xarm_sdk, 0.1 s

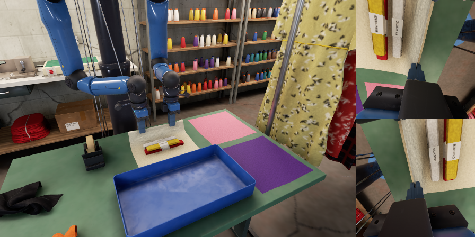R 316 19 59, -3 0 -100, 100 0 -3, 2. L 316 169 58, -3 0 -100, -100 0 3, 2. Base. Camera 1084 -148 548, -79 36 -49, 42 91 -1
right.set_servo_cartesian([315.5, 19.3, 59.3, -178.0, -0.2, 89.8])
right.set_gripper_position(17)
left.set_servo_cartesian([316.4, 168.8, 57.5, 178.2, 0.1, -90.3])
left.set_gripper_position(17)
base.move(0.0, 0.0, 0.0)

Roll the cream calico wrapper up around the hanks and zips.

right.set_servo_cartesian([333.3, 18.9, 71.0, -175.5, 0.0, 89.8])
right.set_gripper_position(26)
left.set_servo_cartesian([334.2, 168.4, 69.3, 175.6, 0.0, -90.3])
left.set_gripper_position(26)
base.move(0.2, 0.0, 0.0)
